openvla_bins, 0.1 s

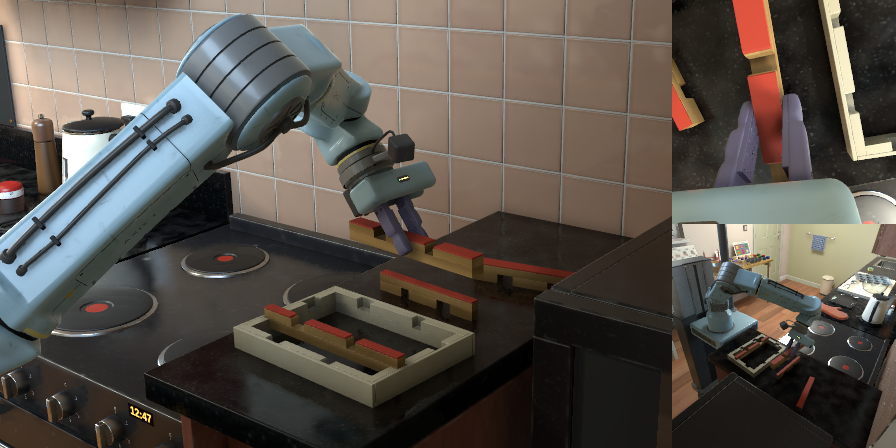R 82 22 1204, 45 87 -21, -75 24 -62, 19. Camera 1471, -4 -95 -31

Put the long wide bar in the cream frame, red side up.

120 132 113 128 126 128 0
